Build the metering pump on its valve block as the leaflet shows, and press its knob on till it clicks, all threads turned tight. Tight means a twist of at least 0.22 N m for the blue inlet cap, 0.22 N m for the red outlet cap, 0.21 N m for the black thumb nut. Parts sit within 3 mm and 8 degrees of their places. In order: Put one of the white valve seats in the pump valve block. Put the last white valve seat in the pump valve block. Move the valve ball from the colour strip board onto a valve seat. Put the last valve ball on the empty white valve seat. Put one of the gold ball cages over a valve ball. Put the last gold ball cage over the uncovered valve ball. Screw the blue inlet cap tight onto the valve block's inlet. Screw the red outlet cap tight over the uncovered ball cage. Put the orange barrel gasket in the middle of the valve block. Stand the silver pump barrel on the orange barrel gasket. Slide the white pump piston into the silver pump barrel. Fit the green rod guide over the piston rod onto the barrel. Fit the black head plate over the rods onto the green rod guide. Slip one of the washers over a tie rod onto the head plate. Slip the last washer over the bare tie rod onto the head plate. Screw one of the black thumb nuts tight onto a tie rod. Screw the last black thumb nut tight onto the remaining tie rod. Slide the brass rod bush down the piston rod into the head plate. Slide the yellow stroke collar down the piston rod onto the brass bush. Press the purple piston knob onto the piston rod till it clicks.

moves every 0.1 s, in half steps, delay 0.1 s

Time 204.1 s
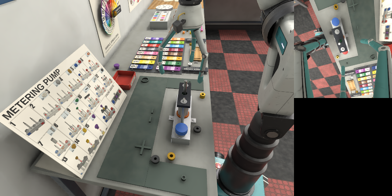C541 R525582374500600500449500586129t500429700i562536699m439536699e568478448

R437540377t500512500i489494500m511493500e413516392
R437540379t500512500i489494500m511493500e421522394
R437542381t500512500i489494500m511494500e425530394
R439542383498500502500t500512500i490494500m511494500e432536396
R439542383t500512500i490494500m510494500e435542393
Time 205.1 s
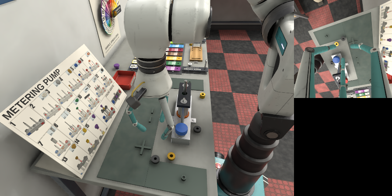C541 R499603326501600501448500586054t500467699i530517699m472516699e535494399

R496618488t500509499i489494498m510494498e454568483
R502604498t500493502i508505503m490506503
R504580504t500496501
R508556508
R508534508e488520506
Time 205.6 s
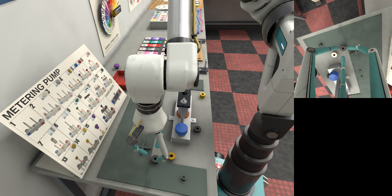C541 R497625323501600500448500586047t500470699i525515699m474515699e529505396

R506518506e490516512
R504508504e490516512
Re494508508
hold
hold
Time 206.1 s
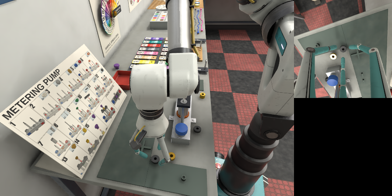C541 R498628325500600500448500586049t500469699i526515699m473516699e527507397

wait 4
R502498500
hold
hold
R502518500t500504500i496498500m504498500
R500534500e486528502
R502540500t500504500i496498500e478542507
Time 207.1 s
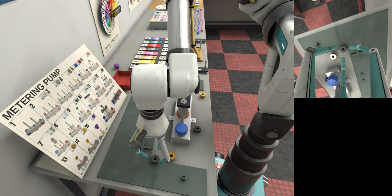C541 R498631325500600500448500586043t500472699i524514699m476514699e527508397

R500530500t500504500i496498500m503498500e480538512
Rt500504500i496498500m503498500e486526510
Rt500504500i496498500m503498500
R502500498t500504500i497498500m503498500
Rt500504500i497498500m503498500
